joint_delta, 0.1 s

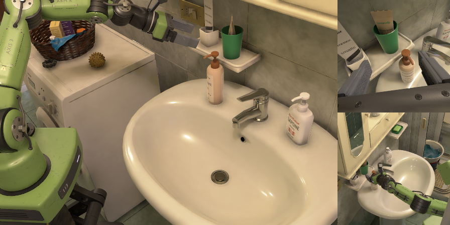R joints -92 53 -66 90 -4 10 -127, 462 410 1071, 86 18 -47, 21 -98 0, 89. Torso joints 182. Camera 545 -532 1561, -15 75 -64, 99 11 -10

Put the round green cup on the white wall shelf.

done
